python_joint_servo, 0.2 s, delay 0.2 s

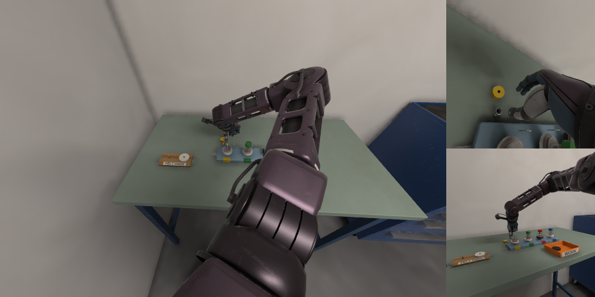R joints 12 103 -41 108 55 -71 117, 321 -552 898, 0 0 -100, 2 -100 0, 35, tips 13 15 105, 20 64 106, 5 63 105, -8 34 56, -17 33 50. Torso joints 648. Base. Head -61 46. Camera 89 -74 1371, 34 -61 -72, -88 -48 0
arm.servo_j([0.204, 1.791, -0.723, 1.882, 0.955, -1.232, 2.044])
arm.gripper.move(0.035)
arm.move_thumb(0.013, 0.015, 0.105)
arm.move_index(0.020, 0.064, 0.106)
arm.move_middle(0.005, 0.063, 0.105)
arm.move_ring(-0.008, 0.034, 0.056)
arm.move_little(-0.017, 0.033, 0.050)
torso.move(0.648)
base.move(0.000, 0.000, 0.000)
head.move(-1.067, 0.803)

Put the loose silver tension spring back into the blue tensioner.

arm.servo_j([0.014, 1.722, -0.458, 1.838, 1.014, -1.424, 2.164])
arm.gripper.move(0.036)
arm.move_thumb(0.013, 0.016, 0.105)
arm.move_index(0.019, 0.063, 0.106)
arm.move_ring(-0.008, 0.034, 0.055)
arm.move_little(-0.018, 0.033, 0.050)
